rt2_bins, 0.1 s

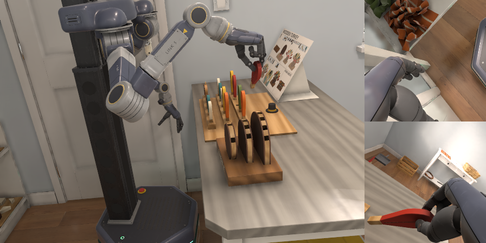R 539 -312 1061, 29 10 -95, 94 17 30, 1, tips 15 35 124, 16 57 125, 6 45 63, -10 43 56, -22 42 51. L 92 359 562, -42 0 -91, -91 0 42, 96, tips 15 12 123, 21 -106 124, 4 -106 125, -13 -107 122, -28 -104 102. Base. Camera 469 -1275 1310, -17 90 -40, 99 13 -11

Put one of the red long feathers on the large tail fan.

0 131 110 127 136 130 128 255 128 128 128 128 128 128 128 128 128 128 128 128 128 128 128 128 128 128 128 128 128 0 128 128 128 128 128 128 128 128 128 128 128 128 128 128 128 128 128 128
